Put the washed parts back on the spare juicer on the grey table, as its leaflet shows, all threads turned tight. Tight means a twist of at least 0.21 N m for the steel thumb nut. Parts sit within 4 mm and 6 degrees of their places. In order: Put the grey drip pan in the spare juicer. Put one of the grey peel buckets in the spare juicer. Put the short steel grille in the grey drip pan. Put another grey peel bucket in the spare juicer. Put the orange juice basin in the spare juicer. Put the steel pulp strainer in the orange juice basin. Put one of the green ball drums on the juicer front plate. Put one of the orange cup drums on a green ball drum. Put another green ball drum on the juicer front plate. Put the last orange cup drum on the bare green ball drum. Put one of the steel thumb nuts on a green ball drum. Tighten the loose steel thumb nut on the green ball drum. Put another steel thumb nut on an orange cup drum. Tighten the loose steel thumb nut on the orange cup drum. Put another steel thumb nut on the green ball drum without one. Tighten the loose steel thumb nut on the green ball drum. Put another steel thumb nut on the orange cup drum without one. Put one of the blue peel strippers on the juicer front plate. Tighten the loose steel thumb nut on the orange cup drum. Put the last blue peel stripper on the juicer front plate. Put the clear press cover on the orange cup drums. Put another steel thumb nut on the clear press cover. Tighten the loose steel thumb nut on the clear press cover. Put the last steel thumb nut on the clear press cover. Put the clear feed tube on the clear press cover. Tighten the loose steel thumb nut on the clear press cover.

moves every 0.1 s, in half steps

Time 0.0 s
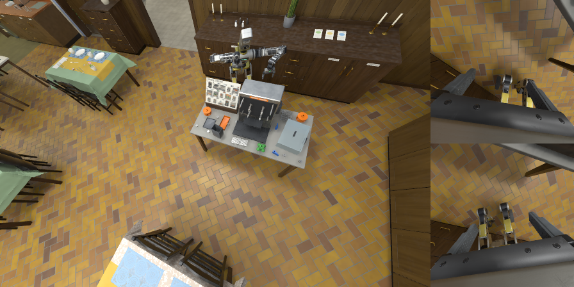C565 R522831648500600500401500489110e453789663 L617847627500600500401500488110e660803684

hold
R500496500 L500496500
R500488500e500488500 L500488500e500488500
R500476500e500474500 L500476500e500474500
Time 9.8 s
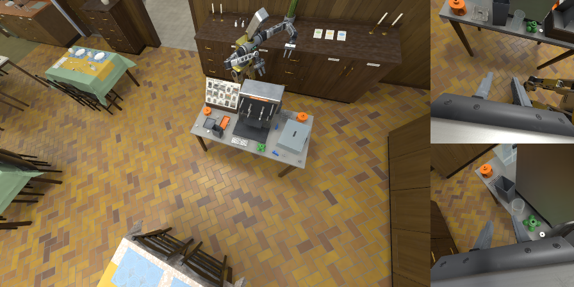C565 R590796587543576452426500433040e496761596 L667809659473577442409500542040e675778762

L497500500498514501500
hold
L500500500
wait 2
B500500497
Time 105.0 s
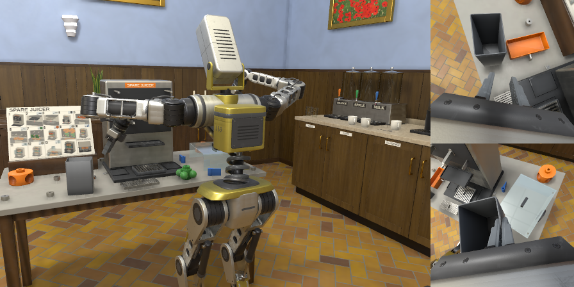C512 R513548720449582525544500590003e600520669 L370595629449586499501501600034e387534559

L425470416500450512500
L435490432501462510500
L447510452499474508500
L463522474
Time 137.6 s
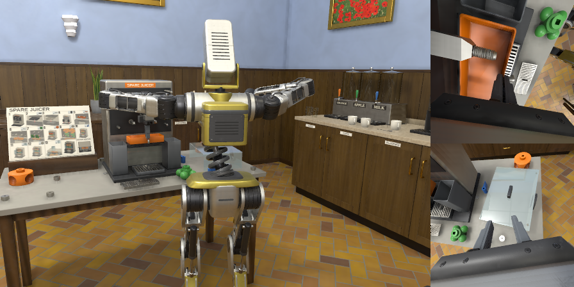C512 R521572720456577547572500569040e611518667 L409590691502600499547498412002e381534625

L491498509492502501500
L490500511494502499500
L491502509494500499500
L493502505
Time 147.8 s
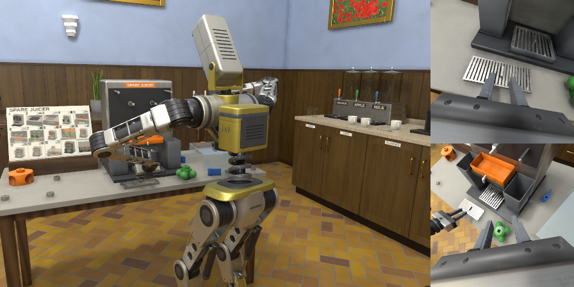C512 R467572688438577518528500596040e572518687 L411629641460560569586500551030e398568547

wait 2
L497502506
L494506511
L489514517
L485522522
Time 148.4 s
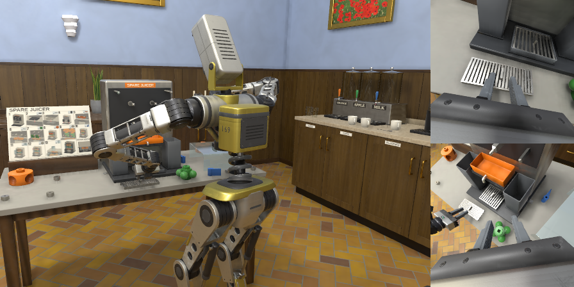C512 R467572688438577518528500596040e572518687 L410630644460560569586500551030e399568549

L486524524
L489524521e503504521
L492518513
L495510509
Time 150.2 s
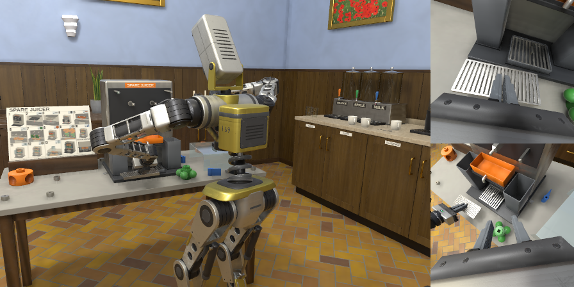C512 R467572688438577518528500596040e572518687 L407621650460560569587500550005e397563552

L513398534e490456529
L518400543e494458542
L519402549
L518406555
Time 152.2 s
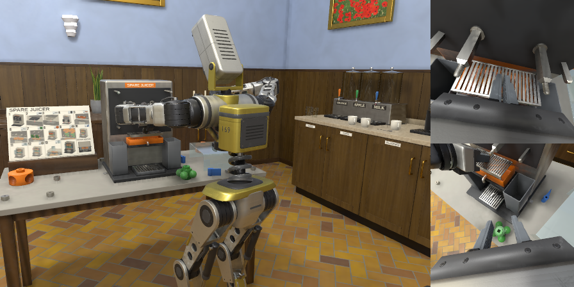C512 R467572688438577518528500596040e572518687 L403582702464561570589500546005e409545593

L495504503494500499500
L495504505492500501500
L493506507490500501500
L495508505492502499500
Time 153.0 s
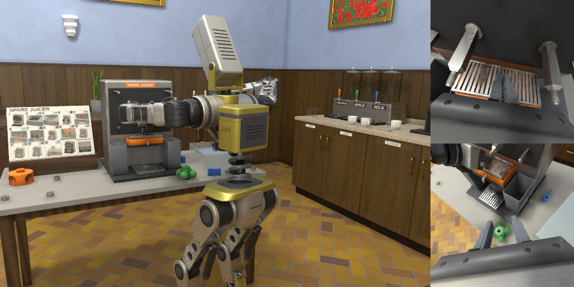C512 R467572688438577518528500596040e572518687 L402585704465567565589503545005e412545596

L503500508
L503500507
L501500504
hold
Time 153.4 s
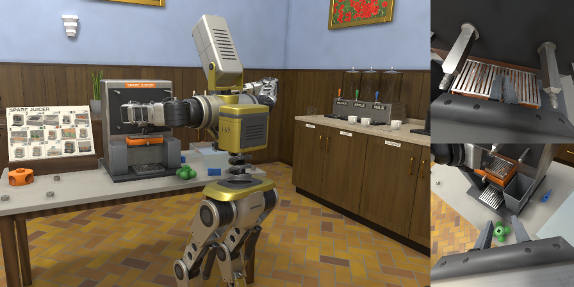C512 R467572688438577518528500596040e572518687 L402586705464567565589503546005e413545598

L500500500
L500504498504500501500
L501506496508500501500
L501508496510500501500
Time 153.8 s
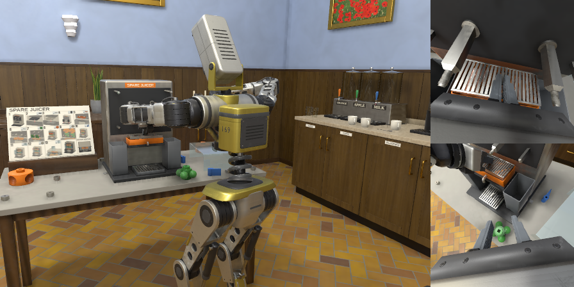C512 R467572688438577518528500596040e572518687 L402586705464565567589502546005e412546597

L500506498510502499500
L500506498
L500502498504500501500
L500500500
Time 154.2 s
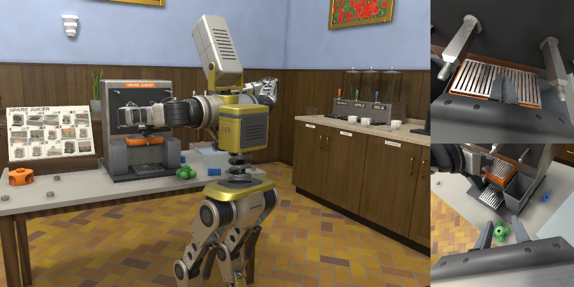C512 R467572688438577518528500596040e572518687 L402588704464561570589500545005e411548595

L500500500
hold
hold
L500504500
L500508500
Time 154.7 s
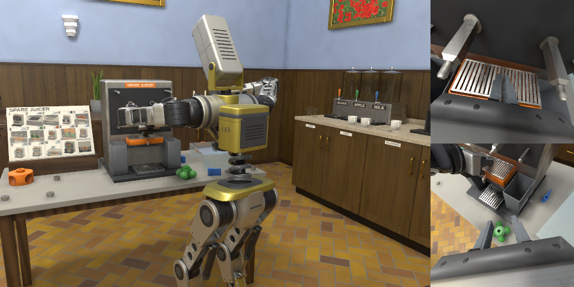C512 R467572688438577518528500596040e572518687 L402588704464561570589500546005e411548595

L500512500
L500516500
L500518500
L500516500
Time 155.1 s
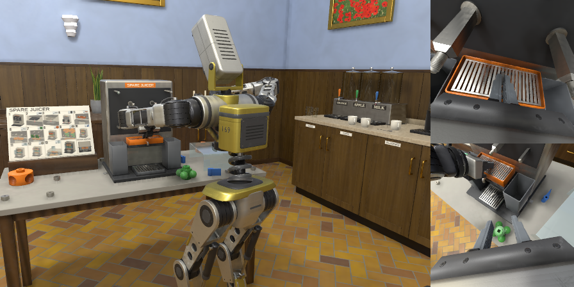C512 R467572688438577518528500596040e572518687 L402592704464561570589500546005e411550595

L500512500
L500508500
hold
hold
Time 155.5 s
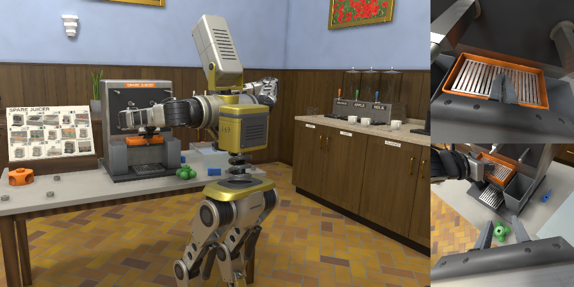C512 R467572688438577518528500596040e572518687 L402593704464561571589500546005e411551595

L500502500500500500521
Le500492502
hold
hold
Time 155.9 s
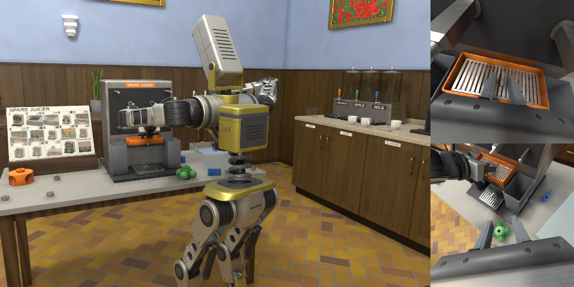C512 R467572688438577518528500596040e572518687 L402594704464561571589500546026e411550595

L502500498
L503496494
L503490490
L509482483
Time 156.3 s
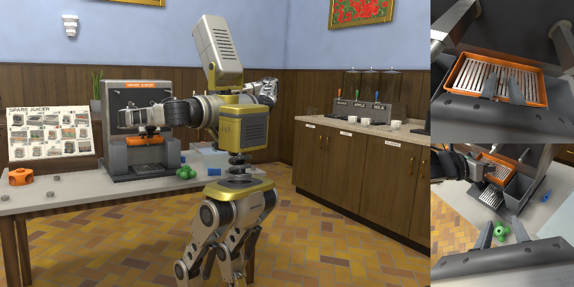C512 R467572688438577518528500596040e572518687 L403593703464561571589500545026e410550594

L512476475
L515472470
L517468466
L520466461
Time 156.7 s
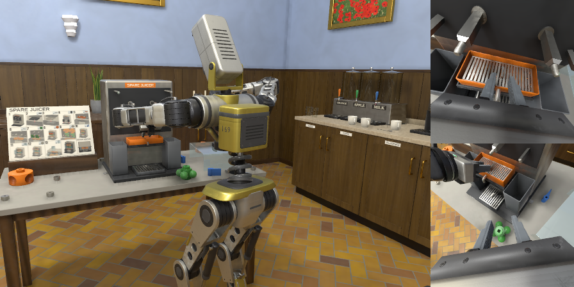C512 R467572688438577518528500596040e572518687 L406587697464561571589500546026e406547589

L522464459
L517470466
L512478475
L506490489
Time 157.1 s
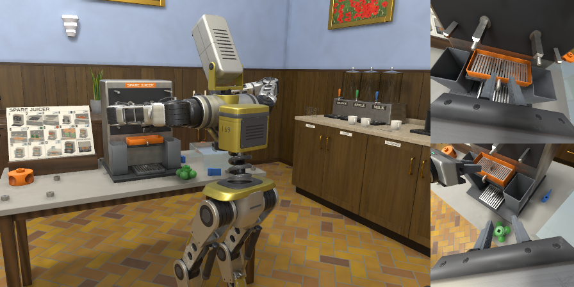C512 R467572688438577518528500596040e572518687 L410580689464561571589500546026e402545584

hold
hold
hold
hold
R499514496503492490524 L495502481496496497514e492492487
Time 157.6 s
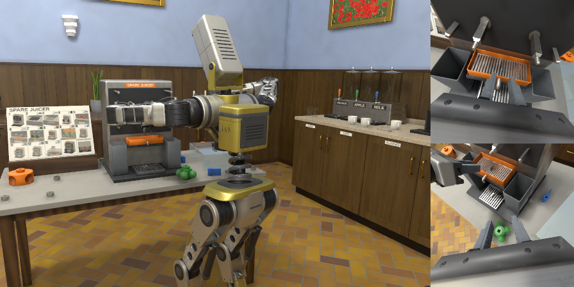C512 R467572688438577518528500596040e572518687 L410580689464561571589500546026e402545584

R496532489507484481500 L486506459493492495500e485488476
R492552483509472467500 L471512435489488492500
R491568478510462457500 L464516414485484490500
R489578476511456453500 L461516405483480489500
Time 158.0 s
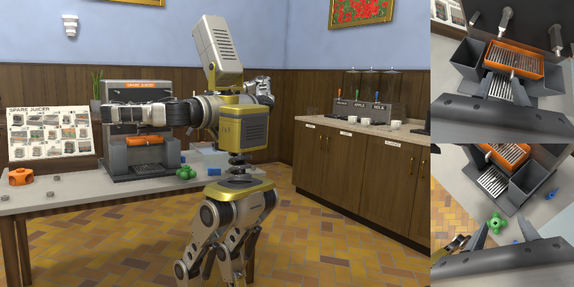C512 R466583685454588512507489599064e560516688 L405582675462568562585499553040e398543575

R492578475507454453500 L463516408483480489500
R492576475503452454500e403510498 L472514427485484492500e487492454
R491574476500452458500e404520494 L481510451491490495500e490490470
R493574479497456463500e414532491 L490504474494494497500
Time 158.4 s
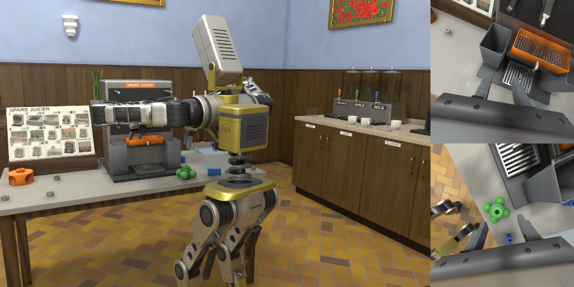C512 R464600679485599504467491594064e538519688 L399584659459576551578500563040e394542564

R494574483496464469500 L497502492
R498570490497478481500
R499564496499490492500
R500550500
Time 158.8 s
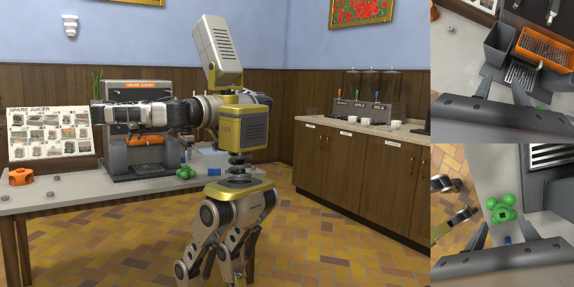C512 R463616676500600500449500586064e527528687 L398585658459577549577500564040e394542564

R500534500500500500500
R500518500
hold
hold
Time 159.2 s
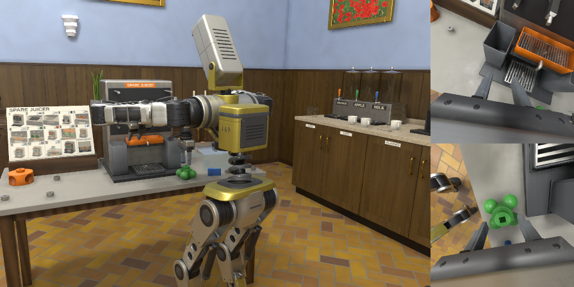C512 R463620676500600500449500586064e526532687 L398585658459577549577500564040e394541564

hold
R500506500
R500516500
R502526500e492508497
R502528502
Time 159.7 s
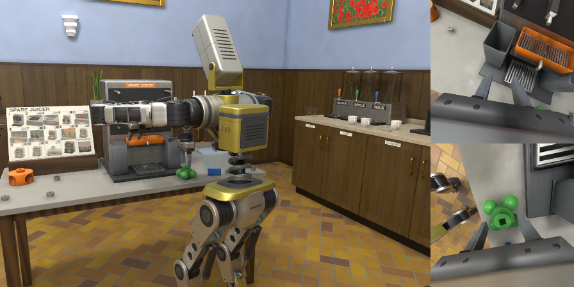C512 R463624677500600500449500586064e525533686 L398585658459577549577500564040e394542564

R502522502
R500512500
R500506500
R500502500
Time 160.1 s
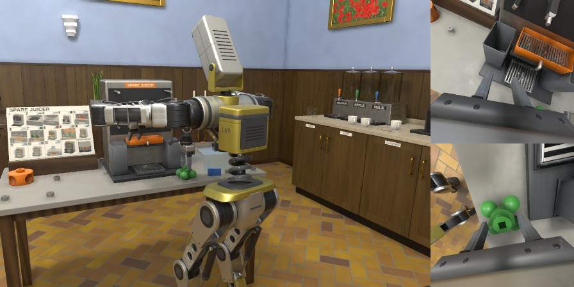C512 R463627677500600500449500586064e524535686 L398585658459577549577500564040e394542564

hold
R500500500500500500460
R500500500500500500460
R500500500500500500460
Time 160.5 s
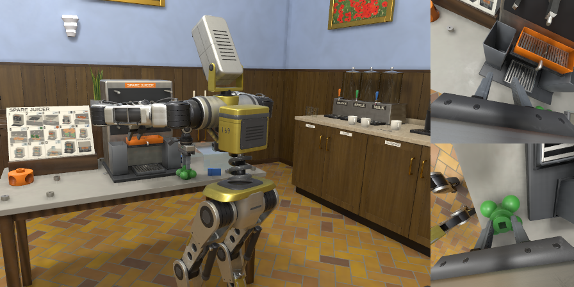C512 R463627677500600500449500586037e524535686 L398585658459577549577500564040e394542564

R500500500500500500490
R500500500500500500490
R500500500500500500490
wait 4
R500490500
R500476500
R500450500
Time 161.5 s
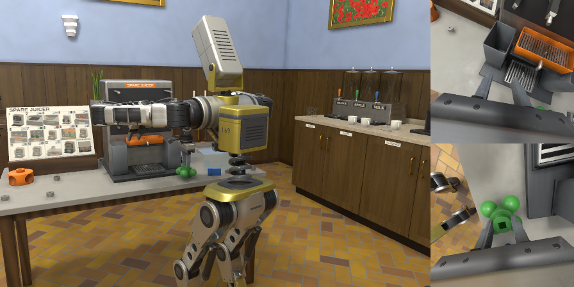C512 R463624677500600500449500586037e525533686 L398585658459577549577500564040e394542564

R498428500504500503500
R488422502515500508500e510444498
R475428502526502514500e499438490
R465438503539502520500e483438479
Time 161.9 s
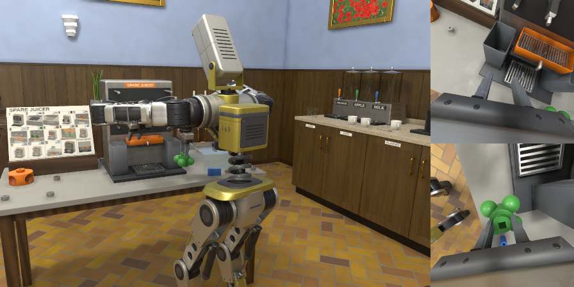C512 R460608677492599515451483585037e527522686 L398585658459577549577500564040e394541564

R459446504551502526500
R457448504554502528500
R457446504554502530500
R455444503554502530500
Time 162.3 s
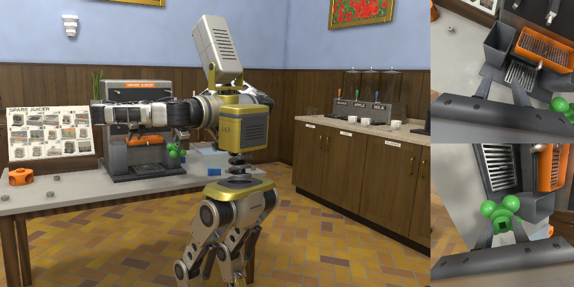C512 R450596678473580553460440570037e519512679 L398585658459577549577500564040e394542564

R455444501554502530500
R458444500554502530500e440488453
R458442500554500530500e439494448
R458440500554500530500e446514458
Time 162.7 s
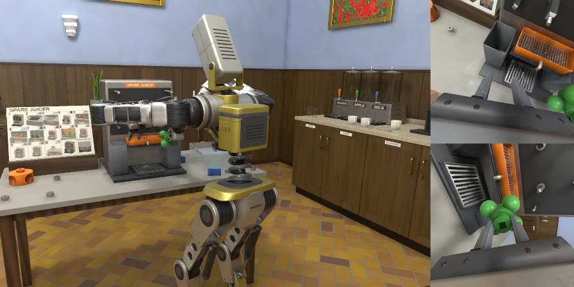C512 R440583679458544580478410538037e506509668 L398585658459577549577500564040e394541564

R460440498552502530500e452532469
R462444500549502527500e456538471
R465450507545500525500e467534479
R469466520530500517500e483530493
